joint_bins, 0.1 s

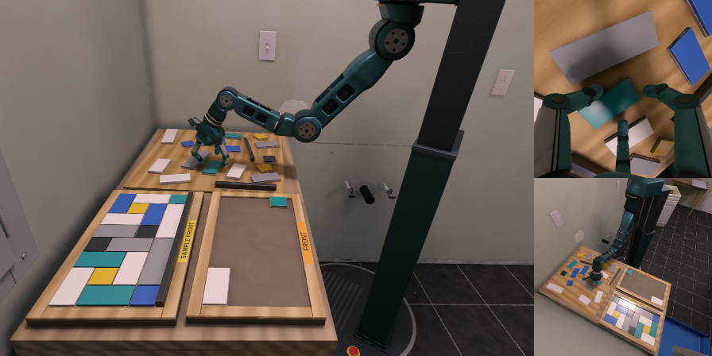R joints -29 31 82 3 -79 150, 551 220 42, 11 -25 -96, -59 -80 14, 68, tips 0 -43 153, 36 21 153, -37 21 153. Torso joints 663. Base. Camera -156 1027 565, 45 -75 -49, -84 -54 6

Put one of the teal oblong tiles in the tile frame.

128 128 126 128 130 128 118 128 128 128 128 128 128 128 128 128 128 128 128 128
